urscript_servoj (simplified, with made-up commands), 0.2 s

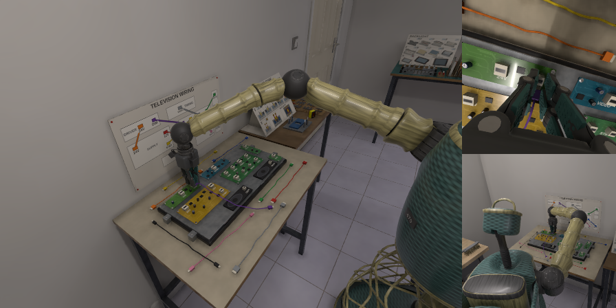R joints 110 23 54 66 120 75 58, 947 -178 70, -1 0 -100, -44 -90 0, 13. Torso joints 518. Base. Camera 584 549 718, 20 -81 -55, -98 -20 -7
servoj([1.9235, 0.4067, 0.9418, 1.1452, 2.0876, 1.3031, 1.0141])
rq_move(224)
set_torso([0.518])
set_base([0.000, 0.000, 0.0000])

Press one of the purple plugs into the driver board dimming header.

servoj([1.9176, 0.4033, 0.9420, 1.1304, 2.0869, 1.3037, 1.0045])
rq_move(232)
set_base([0.000, 0.000, 0.0004])
